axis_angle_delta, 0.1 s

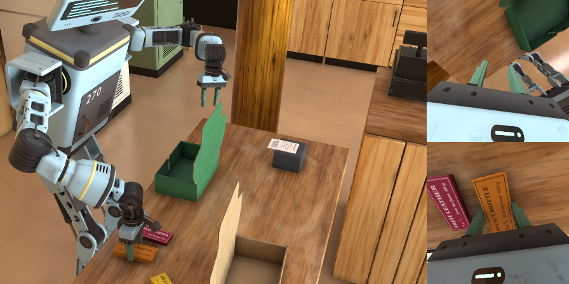R 475 -435 20, 0 0 -100, 10 -99 0, 55. L 439 256 201, 1 -21 -98, -67 -73 15, 44. Base. Camera 1094 -1428 1148, -30 79 -53, 93 37 4

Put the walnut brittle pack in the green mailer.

right position: 0.0 0.0 3.5; gripper: 5.2
left position: 0.0 0.0 0.0
base: 0.0 0.0 0.0
